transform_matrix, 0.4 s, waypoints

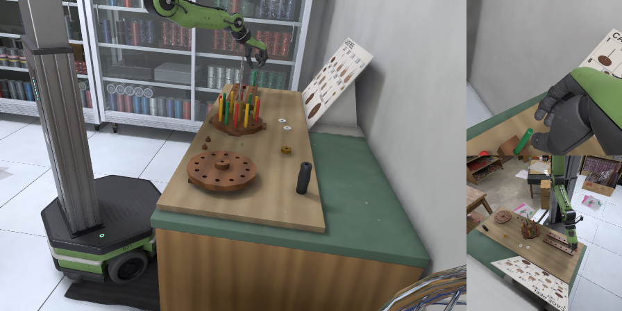R 628 -198 872, 20 12 -97, 95 -27 17, 17, tips 15 31 124, 24 63 126, 7 63 125, -10 40 66. Base. Camera -275 -1229 1169, 55 69 -48, 80 -59 7
matrix: 0.241 0.949 0.202 0.628 0.957 -0.267 0.116 -0.198 0.164 0.165 -0.972 0.872; gripper: 0.017; thumb: 0.015 0.031 0.124; index: 0.024 0.063 0.126; middle: 0.007 0.063 0.125; ring: -0.010 0.040 0.066
base: 0.000 0.000 0.000

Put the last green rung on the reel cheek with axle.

matrix: 0.238 0.948 0.213 0.632 0.956 -0.267 0.122 -0.195 0.173 0.175 -0.969 0.866
